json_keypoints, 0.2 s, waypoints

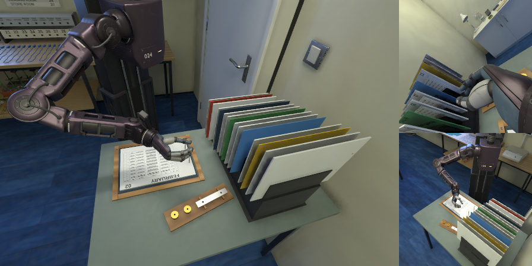R 466 -202 217, 66 75 -1, 72 -65 -24, 13, tips 13 27 105, 17 52 106, 3 52 106, -11 52 102, -24 54 92. Base. Camera 703 -518 660, -39 61 -70, 81 59 6
{"arm": {"points": [385.9, -292.2, 218.4, 453.8, -191.9, 221.1, 477.5, -213.0, 213.4], "thumb": [12.6, 26.9, 104.9], "index": [17.5, 52.3, 105.8], "middle": [3.4, 52.2, 105.7], "ring": [-10.8, 52.1, 101.8], "little": [-23.7, 54.2, 91.6]}, "base": [0.0, 0.0, 0.000]}

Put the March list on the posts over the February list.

{"arm": {"points": [415.8, -251.2, 204.2, 487.1, -153.4, 208.0, 510.6, -175.8, 204.8], "thumb": [12.6, 27.0, 104.9], "index": [17.5, 51.4, 105.6], "middle": [3.4, 52.7, 105.7], "ring": [-10.8, 52.3, 101.8], "little": [-23.6, 53.8, 91.6]}, "base": [0.0, 0.1, 0.001]}
